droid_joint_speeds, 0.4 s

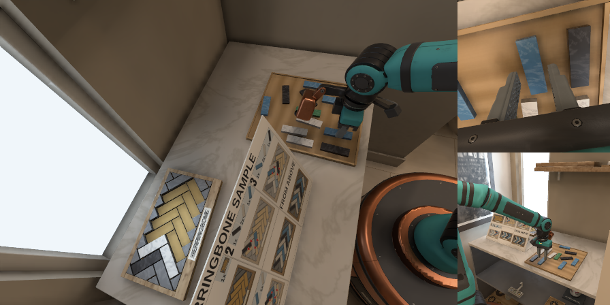R joints 30 -9 129 0 60 -22, 452 -227 45, 0 0 -100, 14 99 0, 35. Base. Camera 623 198 649, 22 -43 -88, -97 -21 -14

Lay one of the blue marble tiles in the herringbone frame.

[0.00, 0.04, 0.05, 0.00, -0.09, 0.00, 0.68, 0.000, 0.000, 0.000]
